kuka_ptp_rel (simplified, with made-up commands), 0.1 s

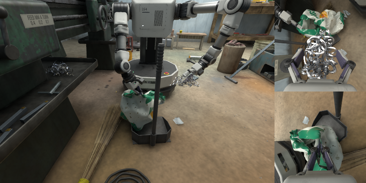R joints 94 -10 63 53 -39 93, 622 -39 286, -2 50 -86, 79 -52 -32, 1. L joints 102 34 114 94 -48 -83, 438 241 329, 34 -74 -58, -61 29 -73, 94. Torso joints 222. Camera 1303 -1 733, -85 -8 -52, -10 100 0

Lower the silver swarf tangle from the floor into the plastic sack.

R: GRIP(0.0)
L: PTP_REL {A1 0.88, A2 -1.31, A3 0.64, A4 0.98, A5 0.14, A6 -3.33}
L: GRIP(86.0)
